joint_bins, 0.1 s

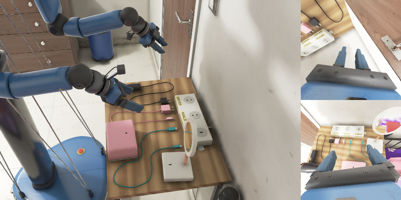R joints 10 -29 131 19 -58 152, 414 -213 254, 72 15 -68, 24 -97 3, 94. L joints -17 4 104 -16 -70 -19, 581 121 243, 65 8 -76, 44 78 45, 30. Torso joints 808. Base. Camera 367 -902 907, 11 72 -69, 99 -15 0

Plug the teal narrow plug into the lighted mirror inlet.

127 129 128 127 127 129 255 122 129 125 117 127 93 81 128 128 128 128
